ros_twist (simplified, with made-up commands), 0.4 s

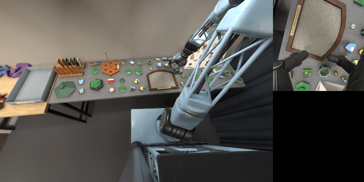R 555 -150 134, 3 17 -99, 93 36 9, 52, tips 0 -42 167, 30 125 157, 0 34 160, -30 124 157. Base. Head -2 63. Camera 3 201 802, 45 -1 -89, -3 -100 0

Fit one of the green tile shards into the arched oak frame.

twist: {linear: {x: -0.045, y: -0.087, z: -0.047}, angular: {x: 0.10, y: -0.02, z: -0.69}}
gripper: {position: 0.047}
thumb: {thumb_x: 0.000, thumb_y: 0.007, thumb_z: -0.008}
index: {index_x: 0.000, index_y: 0.000, index_z: 0.000}
middle: {middle_x: 0.000, middle_y: 0.000, middle_z: 0.000}
ring: {ring_x: 0.000, ring_y: 0.000, ring_z: 0.000}
cmd_vel: {linear: {x: 0.000, y: 0.000}, angular: {z: 0.000}}
head: {pan: 0.00, tilt: 0.00}
